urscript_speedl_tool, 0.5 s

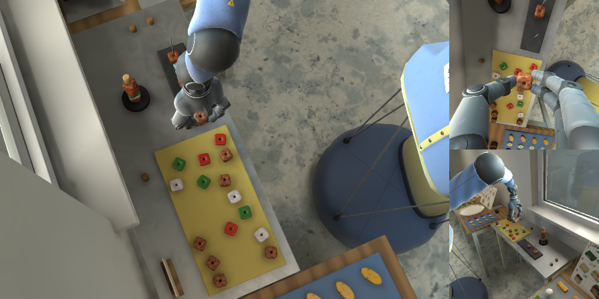R -55 1128 411, -1 100 0, 85 1 52, 24, tips 0 -24 176, 15 23 178, -15 23 177. Base. Camera 1342, 0 96 28, 100 0 0

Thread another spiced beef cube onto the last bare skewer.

speedl(in_tool([0.157, 0.042, -0.018, 0.00, 0.00, 0.30]), a=5)
rq_move(239)
set_thumb([0.000, 0.000, 0.000])
set_index([0.000, 0.000, 0.000])
set_middle([0.000, 0.000, 0.000])
set_base([0.000, 0.000, 0.000])
